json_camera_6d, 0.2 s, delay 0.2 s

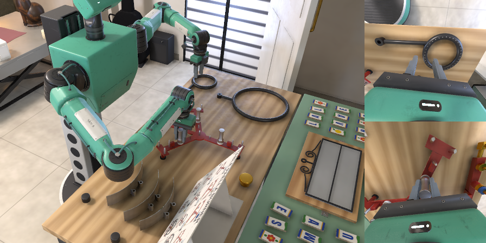R -8 69 1413, -4 80 60, -92 -27 30, 24. L 88 -260 1813, -3 79 62, 59 -49 65, 40. Base. Camera 1006, 3 -78 -62
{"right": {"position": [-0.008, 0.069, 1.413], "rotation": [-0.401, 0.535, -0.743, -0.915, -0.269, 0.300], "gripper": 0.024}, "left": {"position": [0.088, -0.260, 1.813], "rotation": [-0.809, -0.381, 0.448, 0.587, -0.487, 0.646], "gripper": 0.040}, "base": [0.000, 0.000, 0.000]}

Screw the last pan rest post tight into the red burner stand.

{"right": {"position": [-0.008, 0.069, 1.413], "rotation": [-0.401, 0.535, -0.744, -0.915, -0.270, 0.299], "gripper": 0.039}, "left": {"position": [0.088, -0.260, 1.813], "rotation": [-0.809, -0.381, 0.448, 0.587, -0.488, 0.646], "gripper": 0.041}, "base": [0.000, 0.000, 0.000]}
